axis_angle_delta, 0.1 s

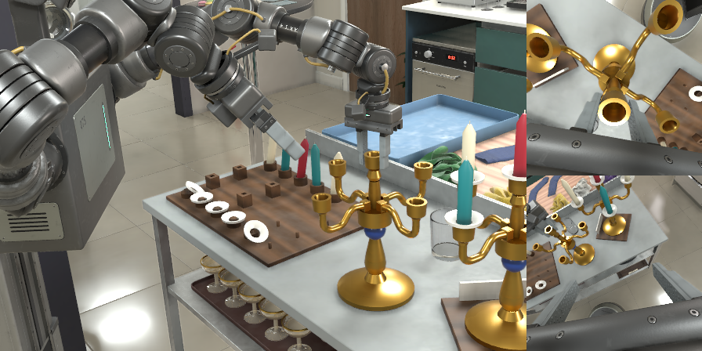R 498 -278 525, 55 30 -78, 39 -92 -8, 110. L 675 116 317, 0 0 -100, -79 61 0, 39. Camera 542 -1300 889, -6 92 -39, 100 4 -7

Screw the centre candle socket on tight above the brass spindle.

right position: 0.0 0.1 0.0
left position: 0.0 0.1 0.0; rotation: 0.11 -0.52 -0.85 0.9; gripper: 4.9
